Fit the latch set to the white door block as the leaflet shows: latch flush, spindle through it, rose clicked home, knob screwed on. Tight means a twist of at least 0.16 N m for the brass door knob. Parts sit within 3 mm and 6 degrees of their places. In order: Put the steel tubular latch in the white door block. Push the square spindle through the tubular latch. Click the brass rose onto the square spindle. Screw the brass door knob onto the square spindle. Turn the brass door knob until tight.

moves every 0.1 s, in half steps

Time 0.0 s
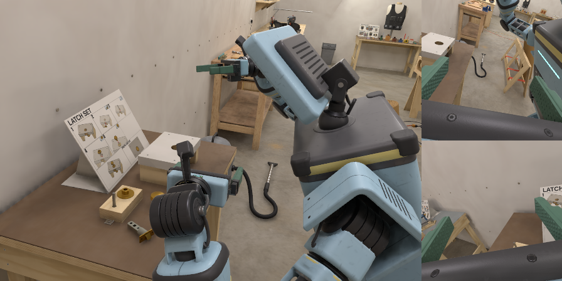C525 R498563519408507462464518592110e586606588 L509591415526511596597497474110e525653345

hold
B500501506
B500504521
B501508539
B501510551
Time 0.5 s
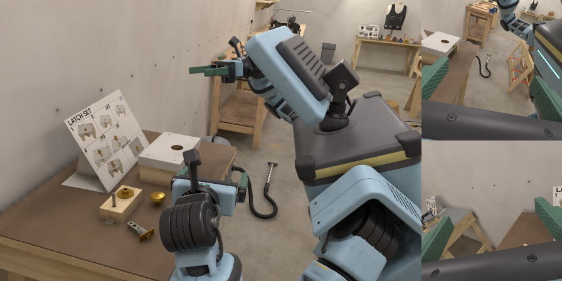C525 R494563511410507457458518589110e577606585 L510591408520511597598497480110e531653338

B501510550
B501508540
B500504522
hold
hold
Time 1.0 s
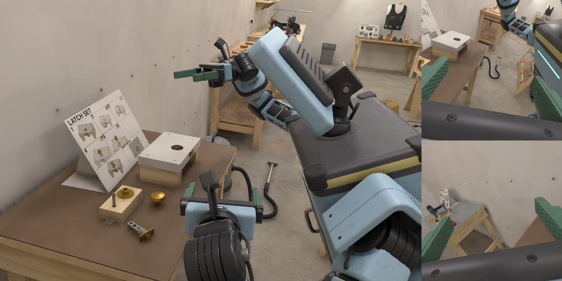C525 R485563494416507447448518584110e560606577 L514591393508511599600497492110e543653327

hold
hold
hold
hold
hold
R496514495501502493460
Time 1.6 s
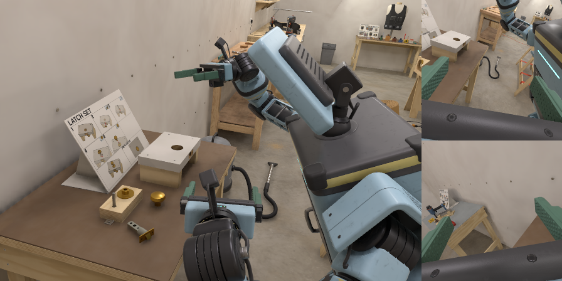C525 R485563494416507447448518584110e560606577 L514591393509511599600497492110e543653327

R494532485501502486460
R490552477500504477460
R486566472499508469460
R486574466501510466463
R486578466503512464500
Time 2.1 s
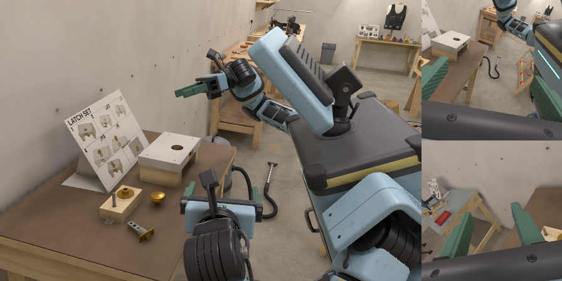C525 R483577488417526451458528586044e552607573 L514591393509511599600497492110e543653327

R486580466503514464500
R487576467501514466500
R487576467501516466500
R487578467503518467500
R487578467504518465500
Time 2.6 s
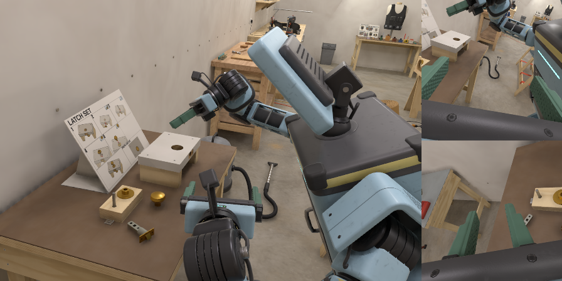C525 R479598479424553463482537591036e539609563 L514591393509511599600497492110e543653327

R487578467503520467500
R487576467504520468500
R489578469506522469500
R489576469508524471500
R489576469506524472500
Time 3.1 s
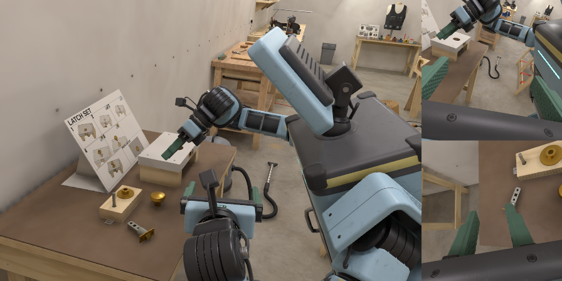C525 R476619470437575480511534594036e527611549 L514591393509511599600497492110e543653327

R490574467508524473500
R490576470508524473500
R490576470510526475500
R489578469511526476500e474504439
R489580469512528479500e475496440
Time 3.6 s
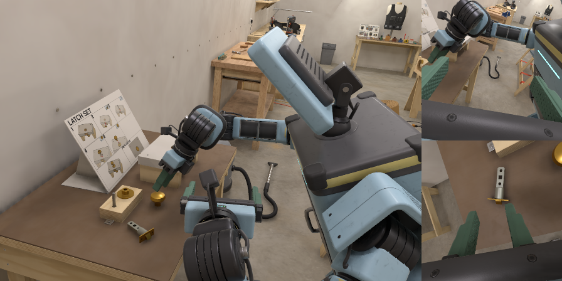C525 R473640462455589500540520590036e519615532 L514591393509511599600497492110e543653327

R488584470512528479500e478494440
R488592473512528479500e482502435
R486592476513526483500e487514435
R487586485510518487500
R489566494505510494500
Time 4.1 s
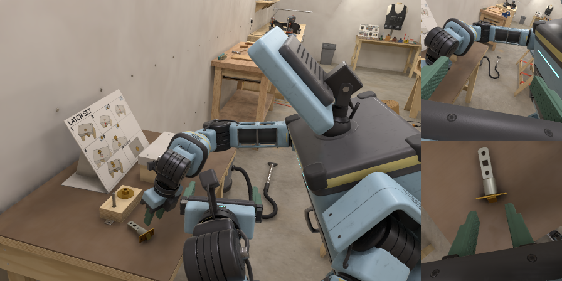C525 R470662456472594519561502579036e514617516 L514591393509511599600497492110e543653327

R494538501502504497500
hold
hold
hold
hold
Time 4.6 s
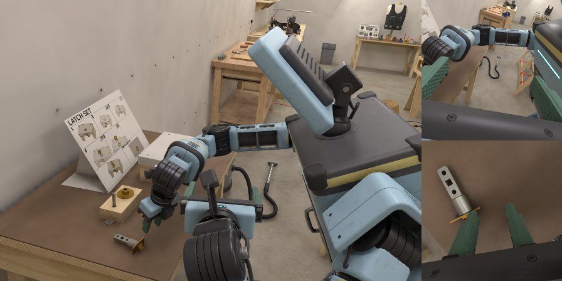C525 R469669456475594521563500578036e515620514 L514591393509511599600497492110e543653327

hold
hold
R497500488500494500500
R494502475500486500500
R491504463500476500500
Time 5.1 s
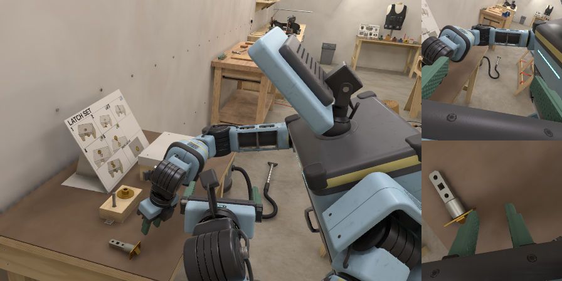C525 R468669453474594520559500581036e514619512 L514591393509511599600497492110e543653327

R487506455499470502500
R487508452499470502500
R489514456500472500500
R490524470500480500500
R491536485499490502500
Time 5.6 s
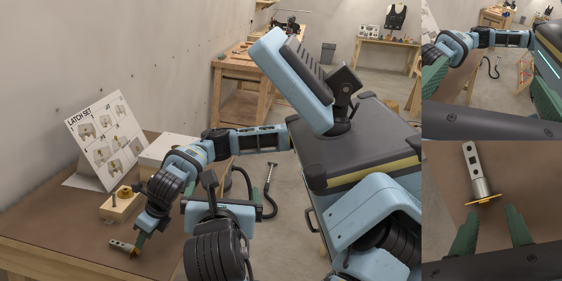C525 R465672442470595513538500593036e514620505 L514591393509511599600497492110e543653327

R491542498
R490540503
R493524502500500500500
hold
hold
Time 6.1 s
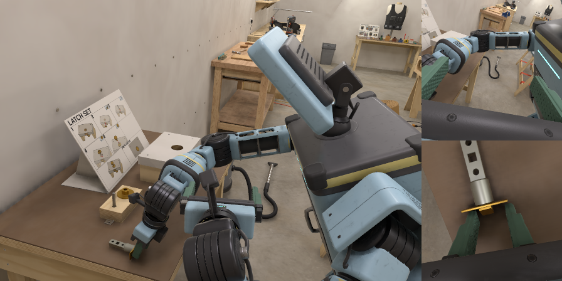C525 R463680442469594512536500593036e515624504 L514591393509511599600497492110e543653327

hold
R498504496500496500500
R495506494500494500500
R495506494
R498502496500498500500
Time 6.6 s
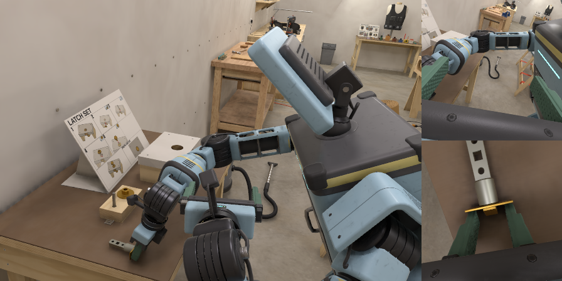C525 R462681441469594511534500594036e515624503 L514591393509511599600497492110e543653327

R500500500
hold
hold
hold
R500500500500500500464
hold
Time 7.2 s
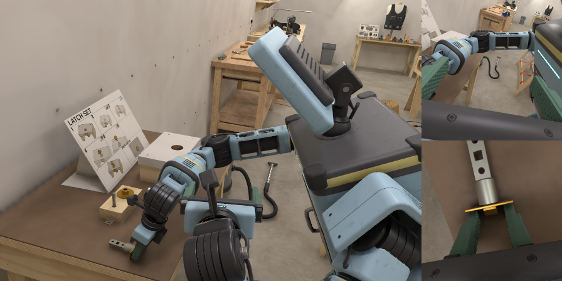C525 R462681441469594511533500594026e515624504 L514591393509511599600497492110e543653327

hold
hold
hold
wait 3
R502470504
R505442514
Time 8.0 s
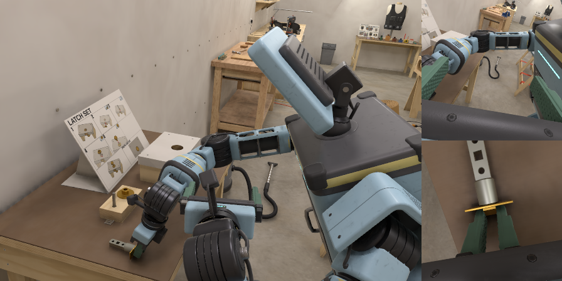C525 R463679441469594511533500594015e515623504 L514591393509511599600497492110e543653327

R515428539500500503500
R529436568502498504500e502468580
R535448585502498504500e511472597
R539460593502498504500e520480602
R542468596502498504500
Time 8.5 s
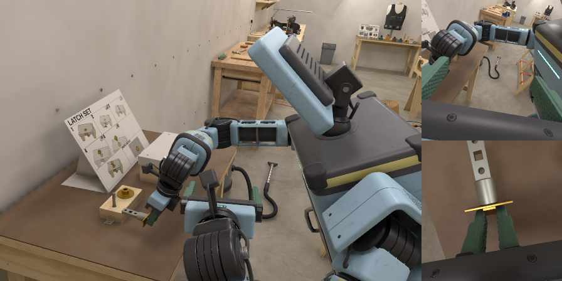C525 R469664456466593511532500595015e516616525 L514591393509511599600497492110e543653327

R542470596502498504500
R541470597502498504500
R543472599502498504500
R543472599502498507500
R541472597502498507500
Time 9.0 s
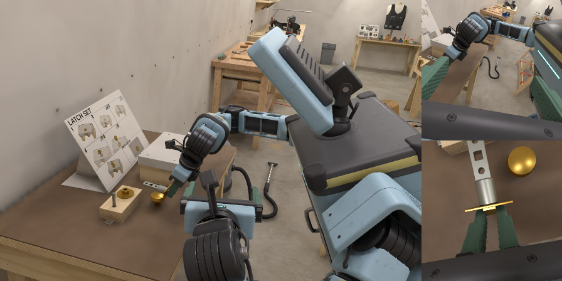C525 R481655485460591511530501595015e529613551 L514591393509511599600497492110e543653327

R540470599502498504500
R540470599502498504500
R541472597504498505500e590476580
R541472597504498505500
R541472597502498504500
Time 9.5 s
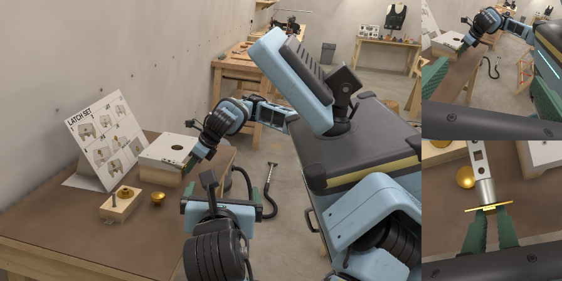C525 R492647511456589512528501596015e551607573 L514591393509511599600497492110e543653327

R539472596502498504500
R540472599502498504500
R538472598504498505500
R538472598502498507500
R538472595
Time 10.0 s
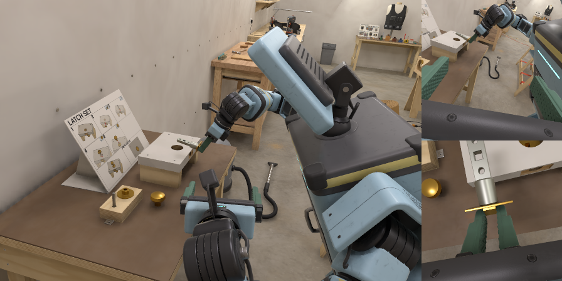C525 R502641535452587513526500597015e584603584 L514591393509511599600497492110e543653327

R534474584502500504500
R527478569502500504500
R519486547502500504500
R510492526
R504496511
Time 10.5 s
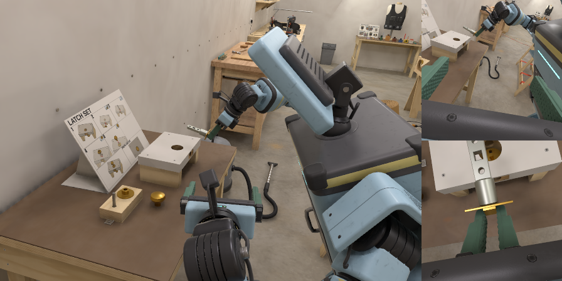C525 R509635553449585513525500597015e603600585 L514591393509511599600497492110e543653327

hold
R499500502
hold
R503504500500498500500
R514526498499498494500
R527554498497500488500
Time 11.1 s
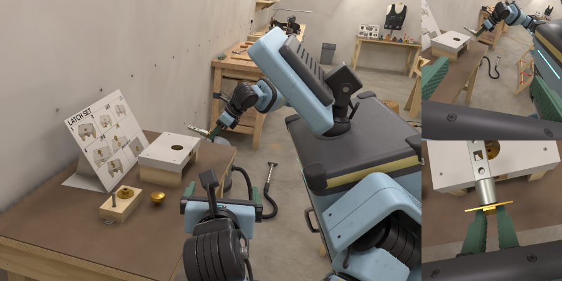C525 R510637554450586513524500597015e604600585 L514591393509511599600497492110e543653327

R535574497495500484500e514506498
R537582498495498481500
R530582498495498481500
R519576502495500484500
R492548507497500490500
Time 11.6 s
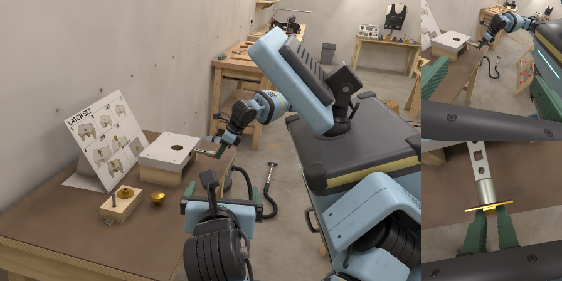C525 R518658554464593509524500597015e606600585 L514591393509511599600497492110e543653327

R469524511499500494500
R447506512
R438502515
R445500516
R457498513
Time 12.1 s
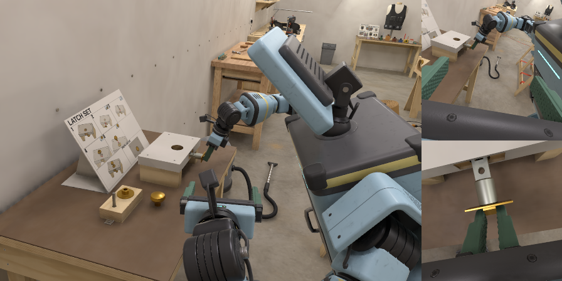C525 R506661557467594508524500597015e594603585 L514591393509511599600497492110e543653327

R475498506
hold
R499498502
hold
hold
R497500500
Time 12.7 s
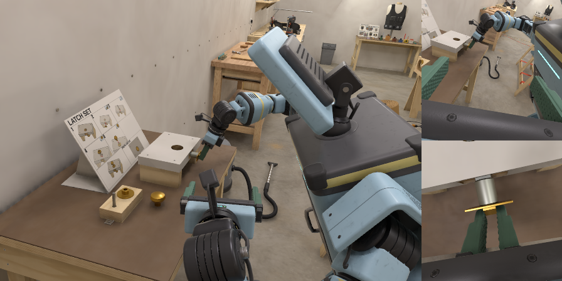C525 R503661558467594508524500597015e591604585 L514591393509511599600497492110e543653327

R494500501
R492500501
R490500503
R490500503
R490500503
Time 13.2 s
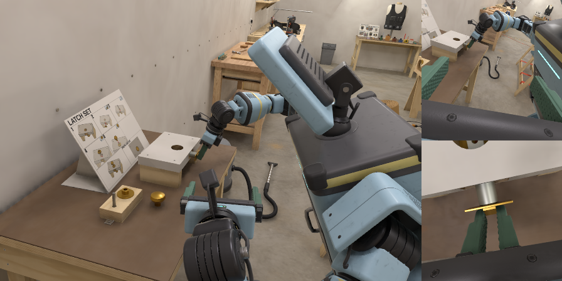C525 R501661559467594508524500597015e589604585 L514591393509511599600497492110e543653327

R488502503
R488502503
R490502503
R490502503
R490502503
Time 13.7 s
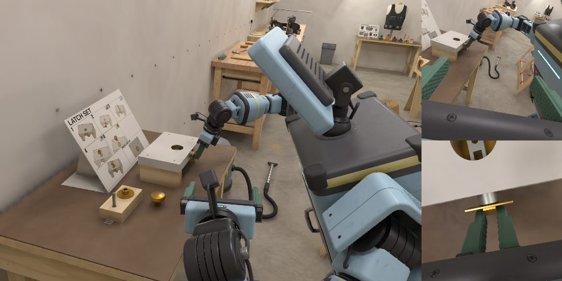C525 R498661559466594508524500597015e587605585 L514591393509511599600497492110e543653327

R489502504
R489502504
R489502501
R489502501
R489502504
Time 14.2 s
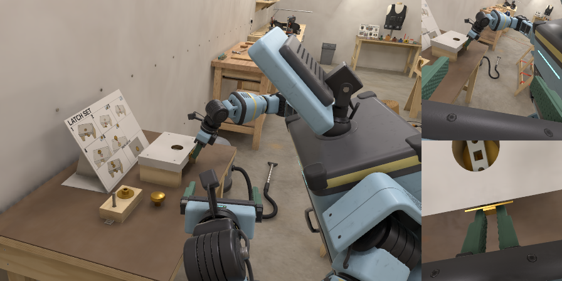C525 R495661560466594509524500597015e585605585 L514591393509511599600497492110e543653327

R489502504
R488502503
hold
hold
hold
R493500502
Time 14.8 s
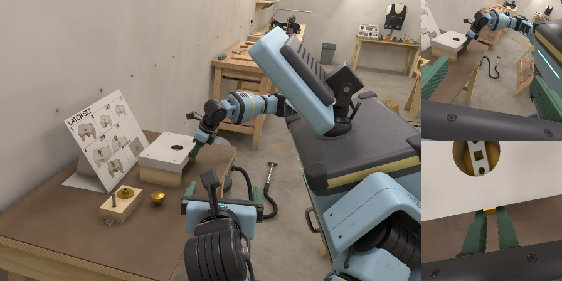C525 R494661560467594508524500597015e583606584 L514591393509511599600497492110e543653327

R496498502499498502519
hold
hold
hold
R497500500502500501500
hold
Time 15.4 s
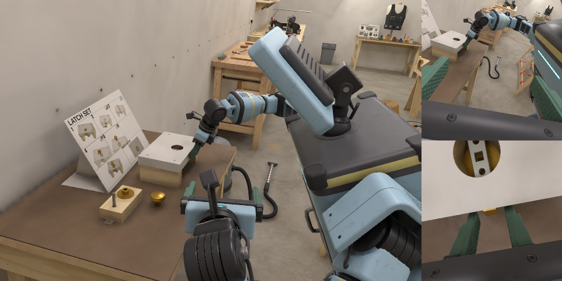C525 R494661561467594508524500597034e584606584 L514591393509511599600497492110e543653327

hold
R497498500
hold
R497494500500500500496
R506472499
R511446496
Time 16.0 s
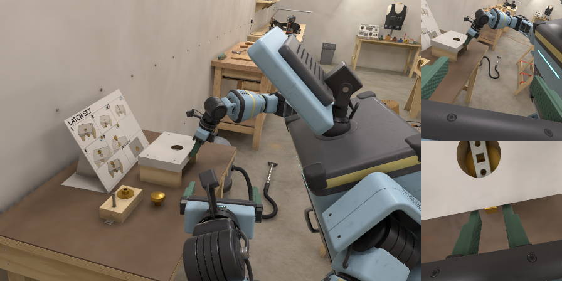C525 R494658560467594508524500597030e584605584 L514591393509511599600497492110e543653327

R506436482
R491442465
R467458442502500501500
R446474426
R435486417
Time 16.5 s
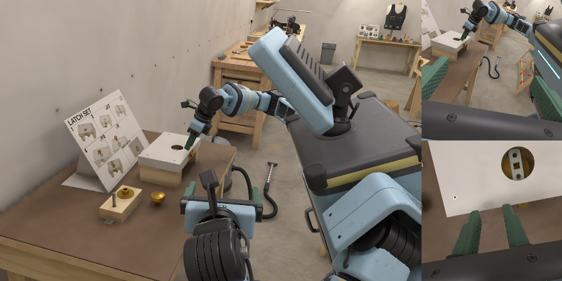C525 R487645547466594509524500597030e573605582 L514591393509511599600497492110e543653327

R434494416e403504465
R434496416499500502500e408500459
R435496417
R435498414
R435500417500502500500
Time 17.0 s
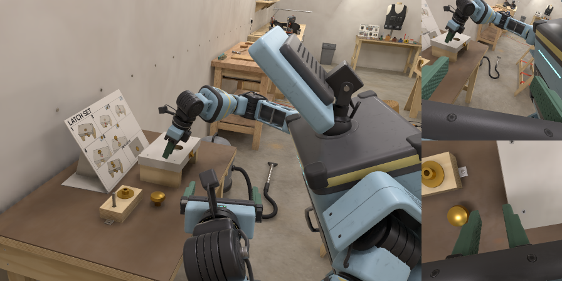C525 R471644526466594508524500597030e548606570 L514591393509511599600497492110e543653327

R434498416
R434498416
R432498417500500503500
R434498419e436490423
R432502417
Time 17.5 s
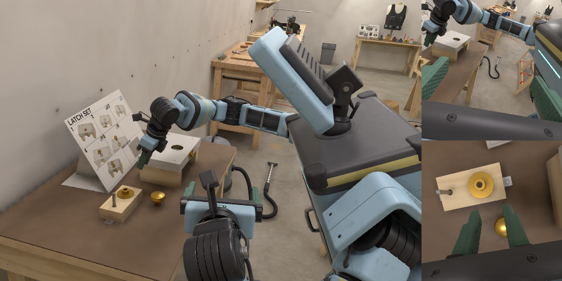C525 R451644502466594509525500597030e528606550 L514591393509511599600497492110e543653327

R434506419
R432516422
R434528429500502503500
R448540450
R465542473
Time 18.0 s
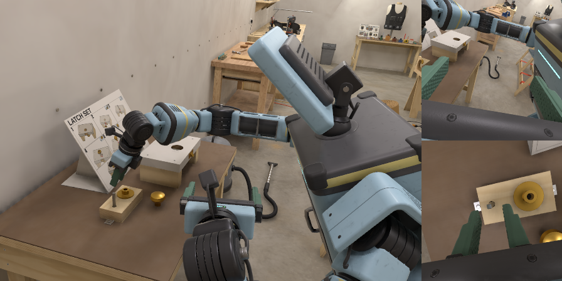C525 R435651484465593510526500596030e516607526 L514591393509511599600497492110e543653327

R481528493
hold
hold
R502502501
R500506500
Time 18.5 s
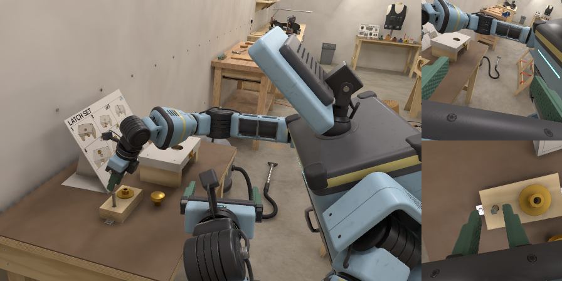C525 R434653483465593509526500597030e515608524 L514591393509511599600497492110e543653327

R499526502
R500548503
R502558501
R500550500
R500528500
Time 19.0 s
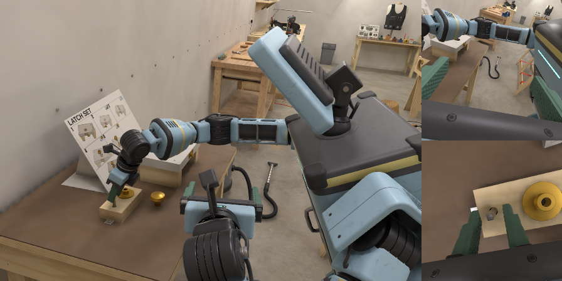C525 R434665484465593510526500597030e516614524 L514591393509511599600497492110e543653327

R500510500
hold
R500500500498500499470
hold
R500500500500500500500
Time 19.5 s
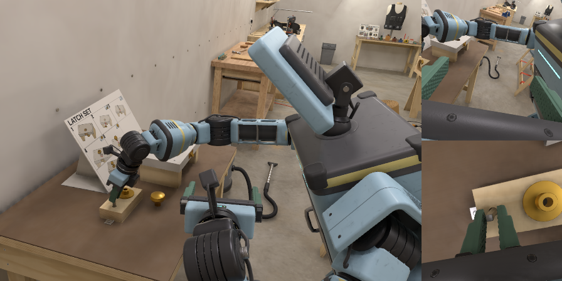C525 R434665484465593509526501597016e516615524 L514591393509511599600497492110e543653327

hold
hold
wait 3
R500468500
R502434501e497462508
R509412512
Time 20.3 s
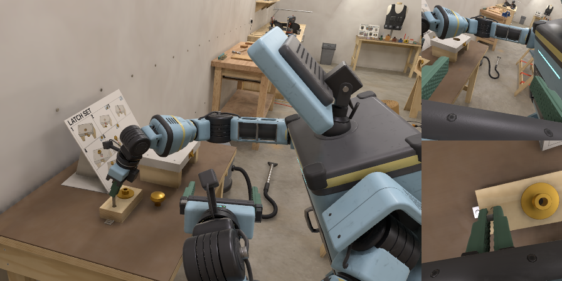C525 R434658484465593509526501597007e515611524 L514591393509511599600497492110e543653327

R519410527
R529414550
R542432570
R548446582
R550454586
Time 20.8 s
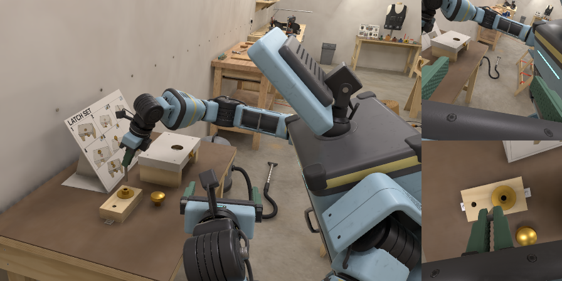C525 R443638498465593509526500597007e521603540 L514591393509511599600497492110e543653327

R550462592e550482582
R552470593
R551478595
R551484598501500498500
R550490599
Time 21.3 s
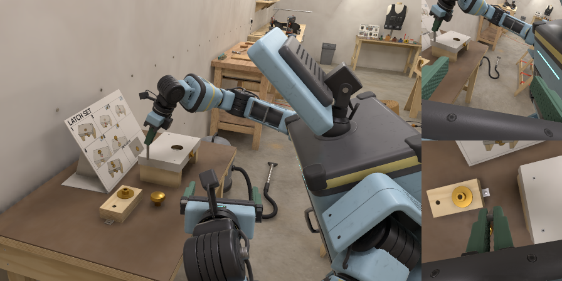C525 R455631521465593509526501597007e536600561 L514591393509511599600497492110e542653327

R547494599
R547498599
R548498598
R548498598e574496545
R548500595
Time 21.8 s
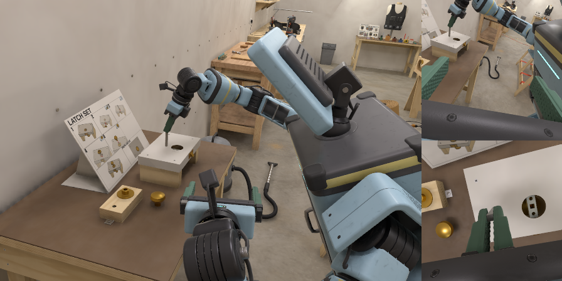C525 R469630550465593509526500597007e555601575 L514591393509511599600497492110e543653327

R544512587
R536530568
R521544542
R508550516
R500532503
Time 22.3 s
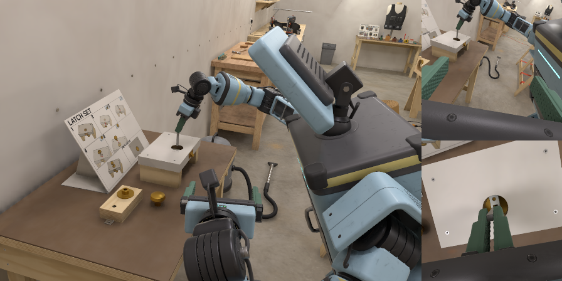C525 R477638565466593509526500597007e568603581 L514591393509511599600497492110e543653327

R500512500
hold
hold
hold
R500502500
R500504500
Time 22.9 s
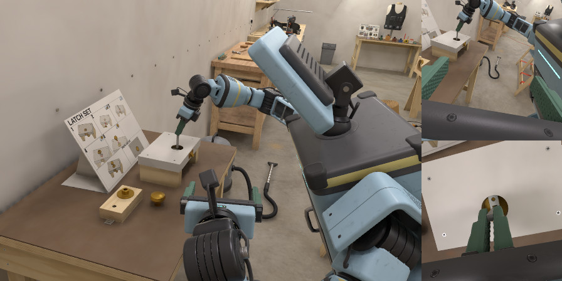C525 R477639565465593509526500597007e569604581 L514591393509511599600497492110e543653327

R499508502
R499510502
R500512500
R500510500
R500510500
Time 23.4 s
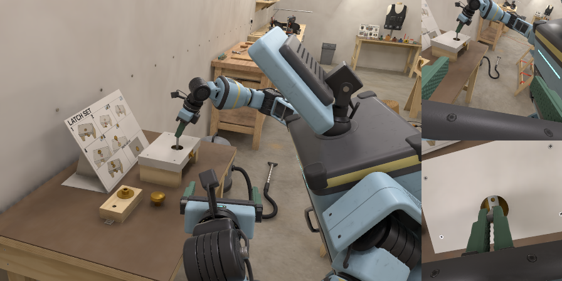C525 R477642565466593509526500597007e569605581 L514591393509511599600497492110e543653327

R500510500
R500512500
R500512500
R500512500
R500510500
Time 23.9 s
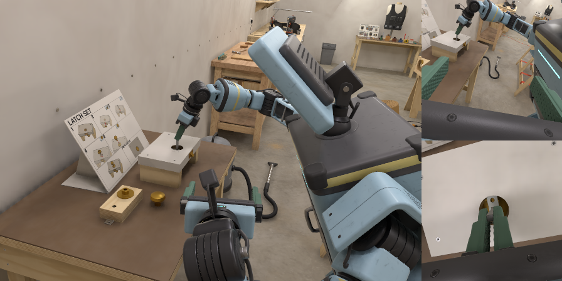C525 R477645565465593509526500597007e569605581 L514591393509511599600497492110e543653327

R500510500
R500510500
R500512500
R500512500
R500510500
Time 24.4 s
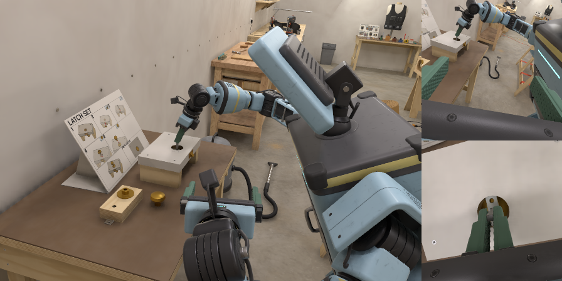C525 R477648565465593509526500597007e569606581 L514591393509511599600497492110e543653327

R500510500
R500510500
R500512500
R500510500
R500510500
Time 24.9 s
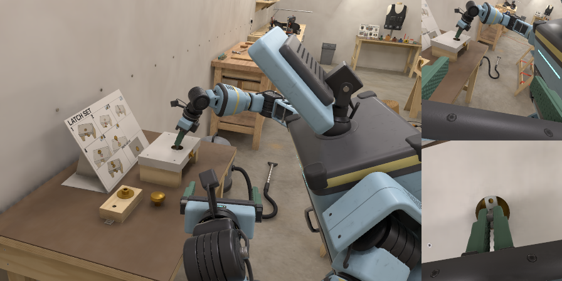C525 R477651565466593509526500597007e570607581 L514591393509511599600497492110e543653327

R500510500
R500512500
hold
hold
R500504500501500498500
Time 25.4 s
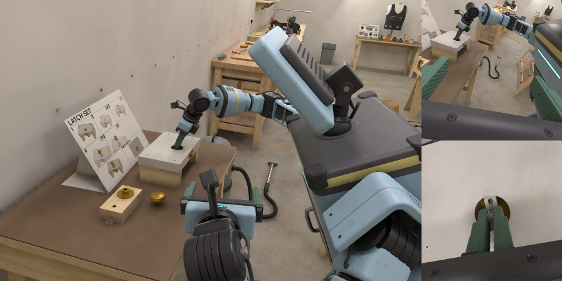C525 R477653565465593510526500597007e570607581 L514591393509511599600497492110e543653327

hold
hold
R500502500
R500500500500500500523
hold
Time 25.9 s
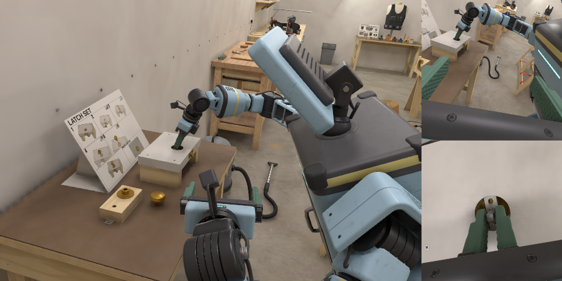C525 R477653565465593510526499596019e570607581 L514591393509511599600497492110e543653327

hold
hold
hold
hold
hold
